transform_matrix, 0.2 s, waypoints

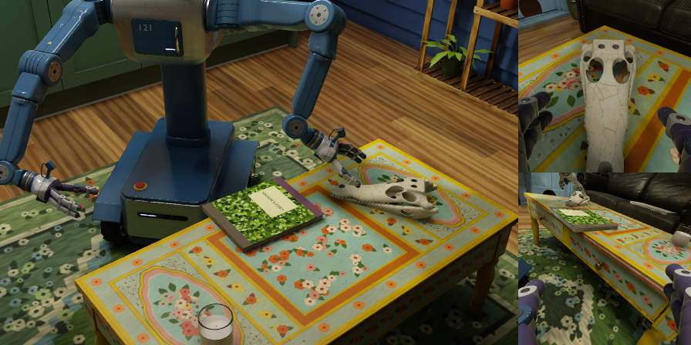R 621 -111 80, 2 96 -28, 96 5 26, 126, tips 0 -75 146, 12 74 147, -12 74 147. L 376 651 103, 3 83 -55, 100 -6 -3, 115, tips 0 67 145, 12 -66 147, -12 -66 147. Camera 1998 588 1181, -82 -12 -56, -15 99 1
right matrix: -0.266 0.964 0.023 0.621 0.277 0.053 0.959 -0.111 0.923 0.262 -0.281 0.080; gripper: 0.126; thumb: 0.000 -0.075 0.146; index: 0.012 0.074 0.147; middle: -0.012 0.074 0.147
left matrix: 0.060 0.998 0.029 0.376 0.549 -0.057 0.834 0.651 0.834 -0.034 -0.551 0.103; gripper: 0.115; thumb: 0.000 0.067 0.145; index: 0.012 -0.066 0.147; middle: -0.012 -0.066 0.147

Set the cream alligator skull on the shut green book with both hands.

right matrix: -0.267 0.964 0.023 0.621 0.277 0.054 0.959 -0.112 0.923 0.262 -0.282 0.066
left matrix: 0.060 0.998 0.029 0.376 0.549 -0.057 0.834 0.650 0.834 -0.034 -0.551 0.090; gripper: 0.116; thumb: 0.000 0.067 0.146; middle: -0.012 -0.065 0.146
